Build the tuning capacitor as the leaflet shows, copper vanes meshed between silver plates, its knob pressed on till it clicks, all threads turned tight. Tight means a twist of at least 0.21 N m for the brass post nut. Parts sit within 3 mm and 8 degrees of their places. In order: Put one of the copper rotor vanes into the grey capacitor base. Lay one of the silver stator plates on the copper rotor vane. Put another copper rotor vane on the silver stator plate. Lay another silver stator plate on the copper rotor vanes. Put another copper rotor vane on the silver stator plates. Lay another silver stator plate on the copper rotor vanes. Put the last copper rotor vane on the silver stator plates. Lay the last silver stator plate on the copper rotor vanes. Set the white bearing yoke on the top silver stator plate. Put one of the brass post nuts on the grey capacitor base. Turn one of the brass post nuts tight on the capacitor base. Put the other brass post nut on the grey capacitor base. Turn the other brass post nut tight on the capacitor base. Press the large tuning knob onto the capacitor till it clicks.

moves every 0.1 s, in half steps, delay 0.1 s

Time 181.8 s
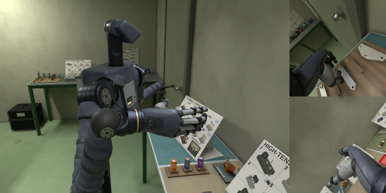C518 R528550379562504579579501438096t515488623i521606624m504606625r487607622l472604602e451622375 L545656681508600496490497401015t517475606i517432608m506457574r490460566l479461559e487616596

L479556537495488497500
L491548518498494499500
L497532508
L501512503
hold
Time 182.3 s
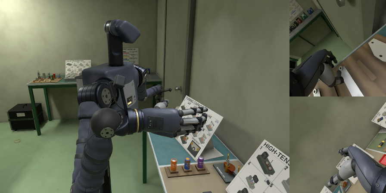C518 R528550379562504579579501438096t515488623i521606624m504606625r487607622l472604602e451622375 L541669688510599492497492400015t517475606i517432608m506457574r490460566l479461559e493612599

hold
hold
L503512499
L503522499500498500500
L503526499
L502526501
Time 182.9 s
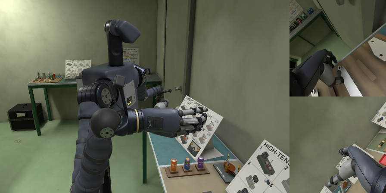C518 R528550379562504579579501438096t515488623i521606624m504606625r487607622l472604602e451622375 L541672688510599492498493400015t517475606i517432608m506457574r490460566l479461559e494613599

L500522500
L498514499
L498506499
hold
L500500500
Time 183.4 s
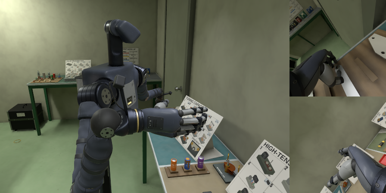C518 R528550379562504579579501438096t515488623i521606624m504606625r487607622l472604602e451622375 L541676688510599492498493400015t517475606i517432608m506457574r490460566l479461559e496613598

Lt500496501i500505500
Li501505500
Lt500496500i501505500
Li501505500
Lt500498500i500505500
Lt500498500i500505500
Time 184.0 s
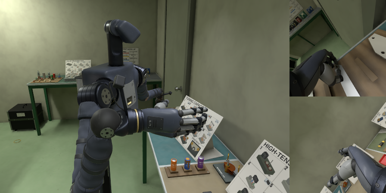C518 R528550378562504579579501438096t515488623i521606624m504606625r487607622l472604602e451622375 L541676688510599493498493400009t517470607i518437608m506457574r490460566l479461559e496613598

Lt500497500i500501499
Lt500500499i500502499
L500502500t501498499i501504498m500500499r500500499
Lt500496498i501507497m500500497r500500497l500500498
Lt500495498l501500497
L500494500t500495498i501508496m500500497r500500497
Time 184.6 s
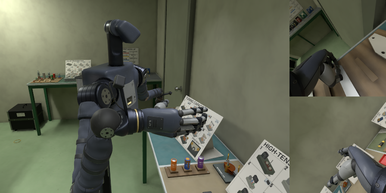C518 R528550379562504579579501438096t515488623i521606624m504606625r487607622l472604602e451622375 L541676688510599493498493400005t518468606i518441608m506457574r490460566l479461559e496612598

L500488500m500500497r500500497l501499497
L500482500m500500497r500500497
L500478500m500500497r500500497l500500498
L500474500m500500497r500500497l500500498
L498474499
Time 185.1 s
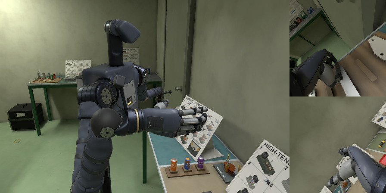C518 R528550379562504579579501438096t515488623i521606624m504606625r487607622l472604602e451622375 L541673688510599493498493400004t518467606i518441609m506457568r490460561l479460554e495613599

L498484499m500500497r500499497l500499498
L500494500
hold
Lm500499498r500499499l500499499
L501496498
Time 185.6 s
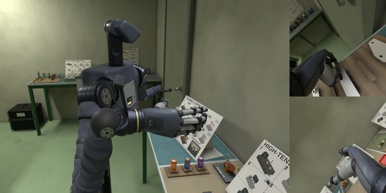C518 R528550379562504579579501438096t515488623i521606624m504606625r487607622l472604602e451622375 L541669688510599493498493400004t518467606i518441609m506456564r490459557l479459552e494613599

L505476489501504498500t500497499i502507497m500499499r500498499
L511454479505508496500t500498499i501507497
L518438460506514494500i501506497m500500501
L526432443507520493500r499500501l500500501
L531430432510524492500t499499499m500500502e454524476
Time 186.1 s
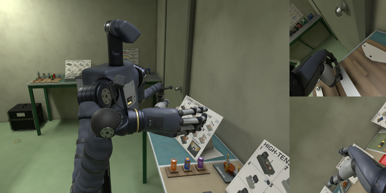C518 R528550379562504579579501438096t515488623i521606624m504606625r487607622l472604602e451622375 L544661684512599495492496400004t518467606i518441609m506455563r490457556l478459551e488616596

L535430425511526490500r500500502l501500502e457520475
L538430425511526490500i501505497m500500502
L539428423511526490500r500500501l501501501
L538430422513528491500
L538430422514528492500
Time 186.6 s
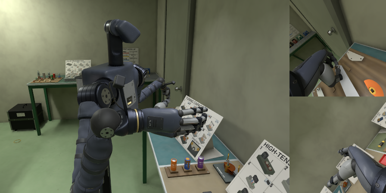C518 R528550379562504579579501438096t515488623i521606624m504606625r487607622l472604602e451622375 L554640662521598503467510406004t517467606i518441609m506455566r490458558l479459553e479621589

L538428425514526492500m500500501r500501501l500500501
L538428425514526492500
L539430423514528492500
L538430425514526492500e496492510
L538430425516526494500
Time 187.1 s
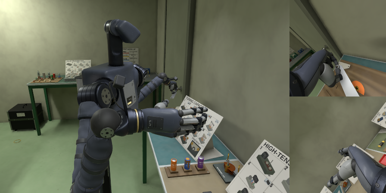C518 R528550379562504579579501438096t515488623i521606624m504606625r487607622l472604602e451622375 L565620642529595511446526420004t517467606i518441609m506456566r490459559l478459554e476622587

L538430425516526494500
L538432422515524495500
L537434419512524496500
L537442415509524496500
L539450411508522498500
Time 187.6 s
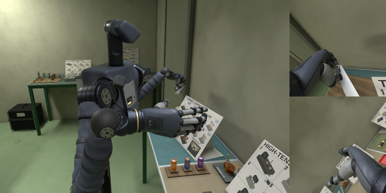C518 R528550379562504579579501438096t515488623i521606624m504606625r487607622l472604602e451622375 L576602621537591517431539438004t517467606i518441609m506456566r490459559l478459554e479619592

L537458408504518500500e541474528
L537466405500516500500e546472529
L536474402494516501500e553472524
L535480399492516502500e560470521
L535486397491514504500
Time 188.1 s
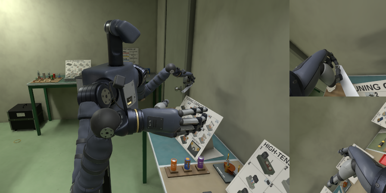C518 R528550379562504579579501438096t515488623i521606624m504606625r487607622l472604602e451622375 L585593597539591513423540450004t517467606i518441609m506456566r490459559l478459554e491612599

L534492398489512502500
L534494398487512501500
L533494395486512503500
L532494397486512503500e570440513
L534494398486512503500e569434511
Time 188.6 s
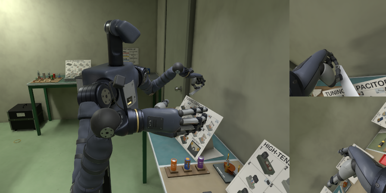C518 R528550379562504579579501438096t515488623i521606624m504606625r487607622l472604602e452622375 L596590566537593498416532456004t517467606i518441609m506456566r490459559l478459554e509602603

L531494402487512501500e570438502
L529494405487510501500e571454488
L532494404487510501500e577488464
L535494399486512500500
L536494395486512500500
